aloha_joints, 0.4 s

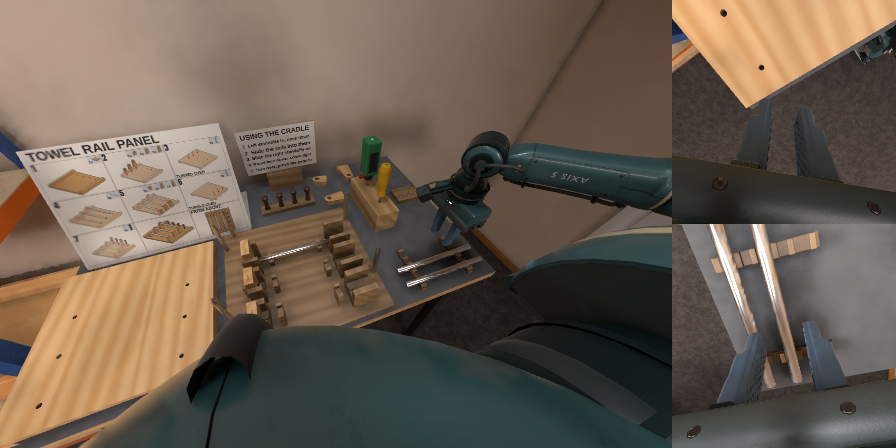R joints 51 86 -61 122 -97 83 -54, 339 -379 115, 0 0 -100, 100 0 0, 33. L joints 84 100 -85 128 -90 89 -18, 287 418 167, -1 0 -100, -71 -70 0, 20. Torso joints 362. Base. Head -20 48. Camera 103 -27 528, 63 -23 -74, -34 -94 0
[1.460, 1.750, -1.481, 2.228, -1.566, 1.556, -0.311, 0.18, 0.898, 1.503, -1.065, 2.130, -1.692, 1.452, -0.946, 0.30, 0.362, 0.000, 0.000, 0.000, -0.348, 0.836]

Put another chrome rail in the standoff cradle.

[1.460, 1.750, -1.481, 2.228, -1.566, 1.557, -0.310, 0.18, 0.873, 1.529, -1.082, 2.117, -1.700, 1.409, -0.976, 0.30, 0.362, 0.000, 0.000, 0.000, -0.348, 0.836]
